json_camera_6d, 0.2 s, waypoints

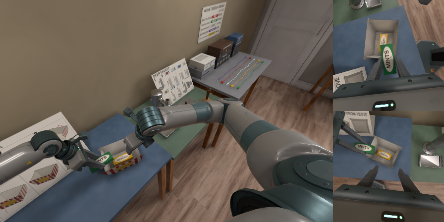R -128 154 643, -31 48 82, 72 -45 54, 75. L -312 238 685, 29 51 81, 64 53 -56, 43. Base. Camera 786, 0 -72 -69
{"right": {"position": [-0.128, 0.154, 0.643], "rotation": [-0.625, -0.753, 0.206, 0.716, -0.448, 0.536], "gripper": 0.075}, "left": {"position": [-0.312, 0.238, 0.685], "rotation": [0.712, -0.681, 0.173, 0.641, 0.528, -0.557], "gripper": 0.043}, "base": [0.000, 0.000, 0.000]}

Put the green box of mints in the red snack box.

{"right": {"position": [-0.128, 0.154, 0.644], "rotation": [-0.625, -0.753, 0.206, 0.715, -0.447, 0.537], "gripper": 0.075}, "left": {"position": [-0.276, 0.208, 0.722], "rotation": [0.779, -0.619, 0.102, 0.542, 0.582, -0.606], "gripper": 0.033}, "base": [0.000, 0.000, 0.000]}
